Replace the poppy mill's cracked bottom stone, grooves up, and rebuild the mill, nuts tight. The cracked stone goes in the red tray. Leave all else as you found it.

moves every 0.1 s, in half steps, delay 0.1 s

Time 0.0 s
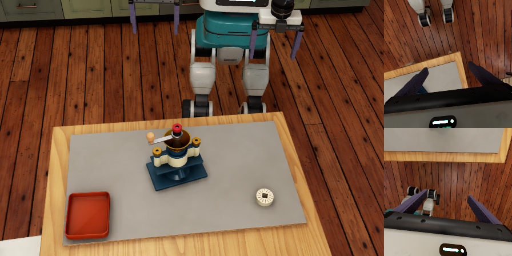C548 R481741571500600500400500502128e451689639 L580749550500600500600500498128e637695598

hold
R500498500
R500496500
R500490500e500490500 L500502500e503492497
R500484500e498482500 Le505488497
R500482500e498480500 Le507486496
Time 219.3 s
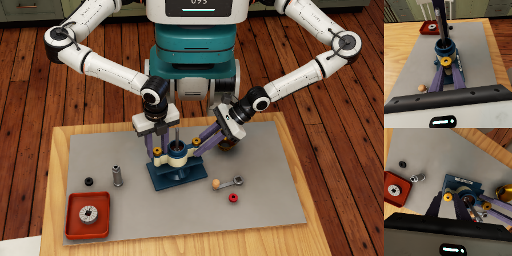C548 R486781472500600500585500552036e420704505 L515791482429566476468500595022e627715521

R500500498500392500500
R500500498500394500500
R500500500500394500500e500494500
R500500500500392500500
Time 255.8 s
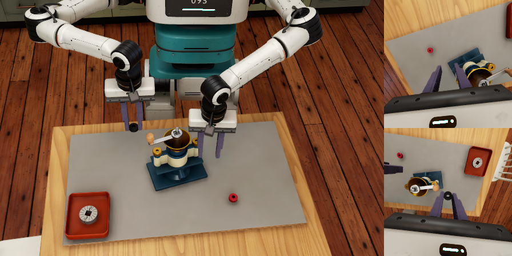C548 R470751471500600500400500491025e408693513 L525771462500600500400500502041e585683503

R607510520500476498500e571498459 L556584467500416498500
R596516517500478498500 L554582467500418498500
R579516514500480498500 L552578467498422500500
R556510510501486498500 L545566473498434500500
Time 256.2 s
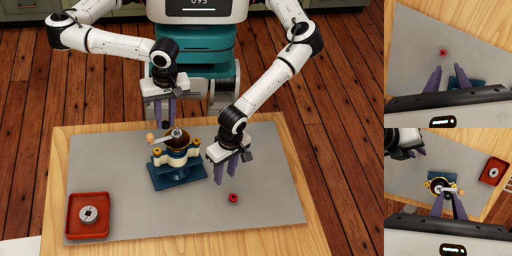C548 R495753476499600500404499471025e423691504 L539792454500600501424500435041e587693502

R534504504500492498500 L534552480498448500500
R515502503 L522534487500464500500
L515520492500478498500
L505508497
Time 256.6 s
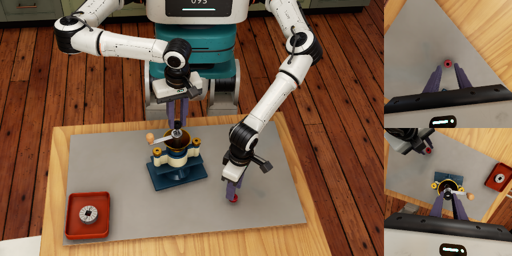C548 R501754477500600500406500466025e430692501 L546802450499600501452500412041e588700501

hold
hold
R500500500 L500500500
R500502500
R500508500 L500508500
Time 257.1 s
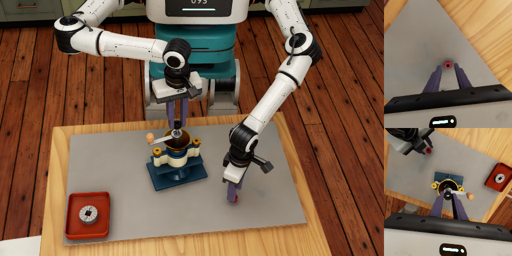C548 R501754477500600500406500466025e430692501 L547803449500600500454500411041e588701501

R500514500 L500518498
R500518500 L500528498
R500520500 L498532500
R500522500 L498528500
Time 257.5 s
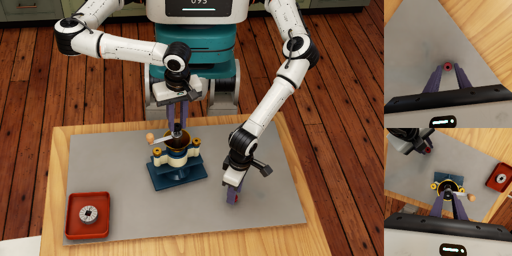C548 R501757477500600500406500466025e430693501 L547808449500600500454500411041e587704501

R500520500 L500520500500498500460
R500518500
R500518500500500502500 L500502500
R500510500
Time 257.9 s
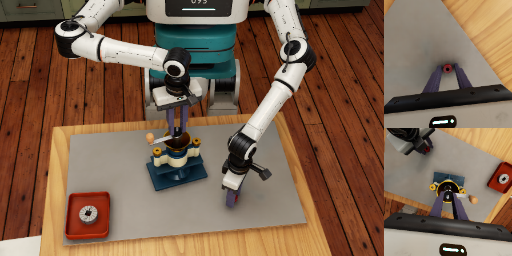C548 R501761477500600500406500466025e430696501 L546811449500600500454500411039e586707501

hold
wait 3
L500500500
L500494500
L500486500
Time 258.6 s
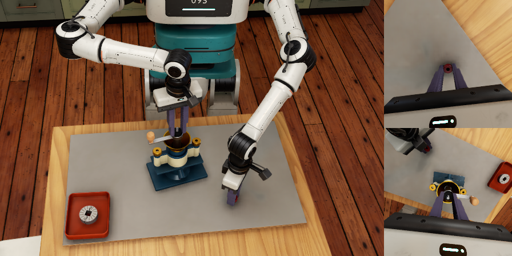C548 R501762477500600500406500466025e430696501 L546811449500600500454500411026e586707501

L500474500
L500468500
L500472500
L500480500
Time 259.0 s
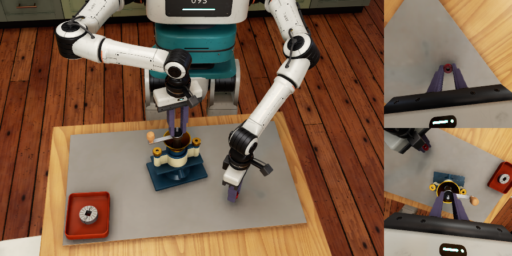C548 R501762477500600500406500466025e430696501 L546806449500600500454500411026e587703501

L500490500
hold
hold
R498502500500500500515
hold
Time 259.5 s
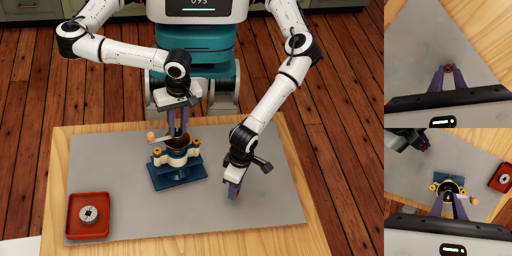C548 R501762477500600500406500466025e430696501 L547804449500600500455500411026e588701501

hold
hold
hold
hold
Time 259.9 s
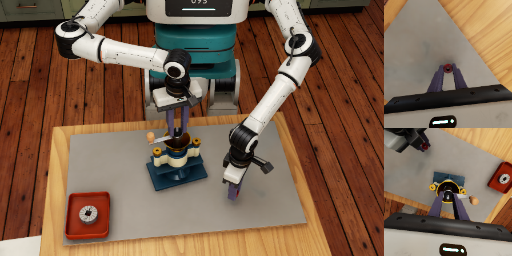C548 R501762477500600500406500466039e430696501 L547804449500600500454500411026e588702501

R500498500
R500488500
R500474500
R500454500
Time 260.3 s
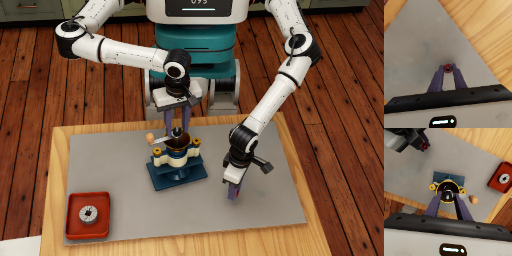C548 R501761477500600500406500466040e430696501 L546804449500600500454500411026e588702501

R500442500500500500496 L498498500
R498448499502504501500 L493490504
R491462498507512503500 L485478508
R481480496513526503500 L473460517500496500500
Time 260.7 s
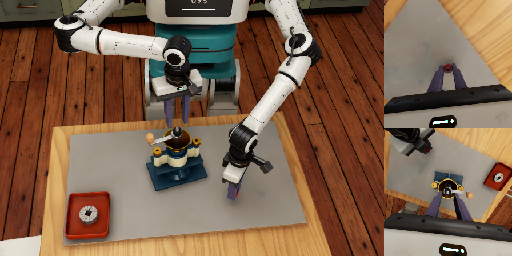C548 R501752477500600500406500466037e430691501 L546803449500600500455500411026e588701501

R468494495519538504500 L461442526500494502500
R457500493528552504500 L450424530500494500500
R449500493535564502500 L442414534500492500500
R449498491538568497500 L439412537502492500500e475436508
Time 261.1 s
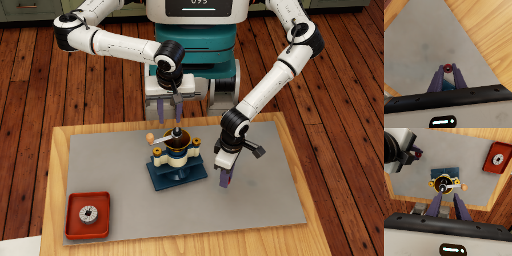C548 R494748476500599516400500496036e429691502 L538790455500600499458499409026e587691502

R450496487537570491500e460514515 L439412537502492500500
R452496487534570486500 L439412537500492500500
R455496484531570483500 L439412537500492502500
R457498481530570477500 L433418540502490501500
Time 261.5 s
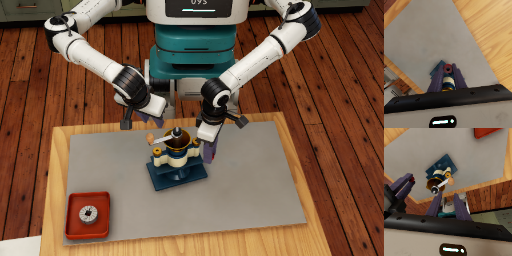C548 R483747473521590538412500548036e421695505 L524771463500600499464499407026e582678504

R458504479527568473500 L428430543502490500500
R464524478521562475500 L428452543500492500500
R471546480515552478500 L435472540500492500500
R483574488509536484500 L453488527500494500500
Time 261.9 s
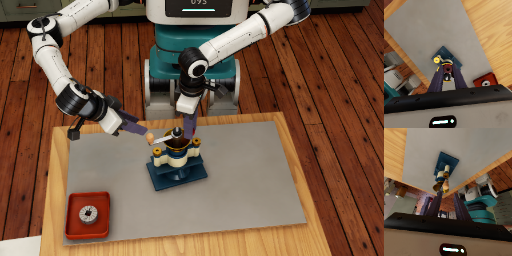C548 R475748469553576537443500582036e406703514 L511756471500600499470499405026e573669507

R492594494504522489500 L471496517500496502500
R497594497503512493500 L485500508
R500580498e505528503
R502556500500502500500e506518501 L500500500
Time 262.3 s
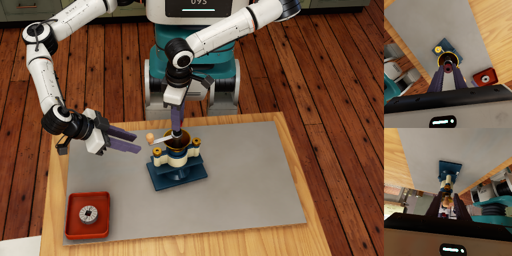C548 R471767467570566526466499594036e401714521 L501754477499600499474499404026e568668508

R500534500e502510501
R500516500
hold
hold
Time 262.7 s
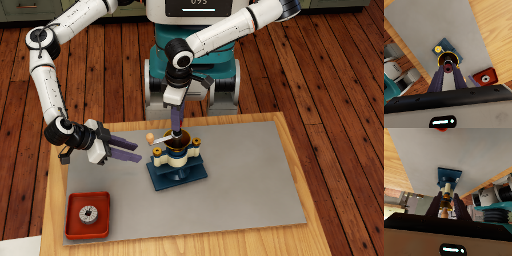C548 R471776467571566525467499594036e402716520 L501754477499600500474499404026e568668508

hold
L500500500500492500500
L500500498500482500500
L500502498500468498500
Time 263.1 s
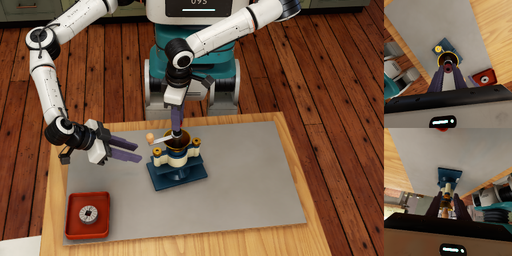C548 R471776467571566525467499594036e402716520 L501754477499600500478499402026e568668508

L500502500501456498500
L499502502502458500500
L500504500500466500500
L500510500500480500500
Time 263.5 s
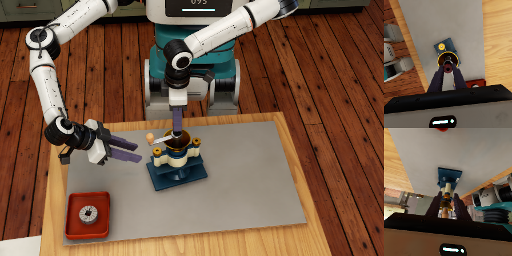C548 R471776467571566525467499594036e402716520 L501754477500600500508500400026e566667509

L500516500
L500518500
L500516500500508500500
L500510500500546500500
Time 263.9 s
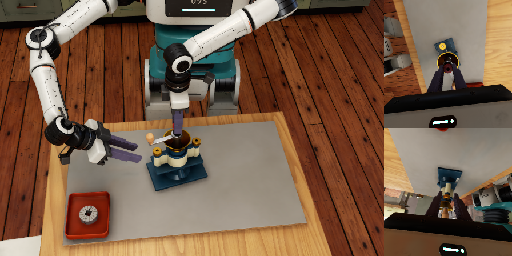C548 R471776467571566525467499594036e402716520 L501757477500600500513500401026e565668509

L500504498498586500500
L500504498498604500500
L500504498500610500500
L500504498500610500500
